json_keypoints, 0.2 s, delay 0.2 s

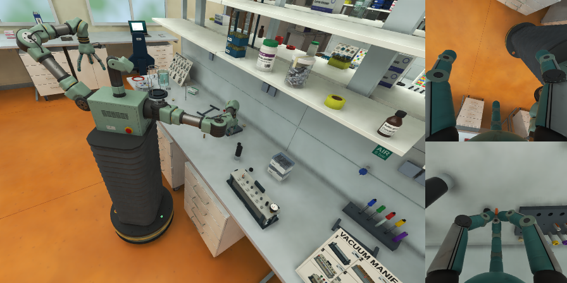R 241 -682 1038, 10 -12 -99, 99 15 9, 7, tips 0 -12 146, 10 6 145, -9 6 145. L 319 319 1367, 0 0 -100, 0 -100 0, 142, tips 0 82 147, 71 -41 147, -71 -41 147. Base. Camera -927 -545 1903, 77 -1 -64, 8 -99 11
{"right": {"points": [228.2, -667.2, 1156.4, 227.5, -684.1, 1036.9, 253.8, -680.1, 1039.2], "thumb": [0.0, -11.5, 145.6], "index": [9.7, 6.0, 145.0], "middle": [-9.1, 6.4, 144.9]}, "left": {"points": [319.3, 319.4, 1486.8, 319.2, 238.3, 1366.8, 319.0, 400.4, 1366.8], "thumb": [0.0, 82.0, 146.6], "index": [71.1, -41.0, 146.5], "middle": [-71.1, -41.0, 146.5]}, "base": [0.0, 0.0, 0.000]}

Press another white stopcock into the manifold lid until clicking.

{"right": {"points": [102.7, -690.6, 1177.1, 103.2, -705.4, 1057.6, 123.0, -702.8, 1059.0], "thumb": [0.0, 4.5, 136.6], "index": [-8.4, -7.0, 132.0], "middle": [8.0, -6.6, 132.9]}, "left": {"points": [319.1, 319.3, 1486.4, 319.1, 238.2, 1366.4, 318.9, 400.3, 1366.4]}, "base": [-0.1, 0.0, 0.000]}
